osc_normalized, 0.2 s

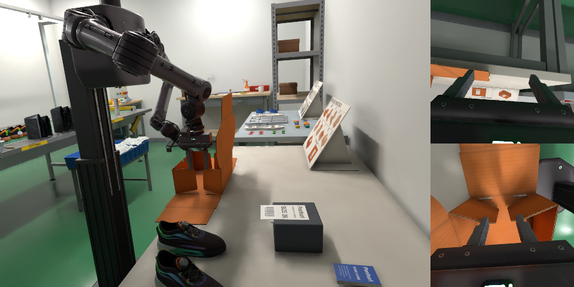R 369 -96 905, 1 0 -100, -100 -2 -1, 49. L 239 358 825, 77 8 -63, -11 99 -1, 100. Base. Camera 674 -1042 1224, -23 94 -23, 97 23 -7

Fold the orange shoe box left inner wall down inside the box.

[0.000, 0.000, 0.000, 0.000, 0.000, 0.000, 0.09, -0.013, 0.005, -0.009, 0.002, -0.010, 0.004, -0.82, 0.000, 0.000, 0.000]
